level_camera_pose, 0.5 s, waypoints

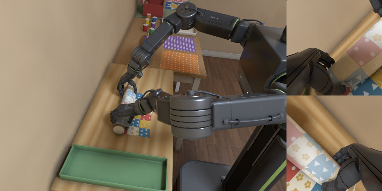R -27 631 789, 28 96 -2, -96 28 7, 52, tips 13 7 105, 18 72 105, 4 72 105, -10 72 102, -23 73 92. L -48 630 599, -24 97 1, 95 24 -19, 44, tips 13 -11 104, 18 -68 105, 3 -67 105, -11 -66 102, -23 -64 92. Base. Camera 661, 4 63 77, 100 -7 0
R493658447528596498404528507052t500500500i500500500m500500500r500500500l500500500 L488658400476597501595524481044t500500500i500500500m500500500r500500500l500500500 B500500500

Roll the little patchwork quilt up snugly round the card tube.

R493657447545589495411546504030t501517498i500491499m500494499r500491500l499491500 L488657401453588506586547482049t500503500i500497500m500496500r500495500l500491500
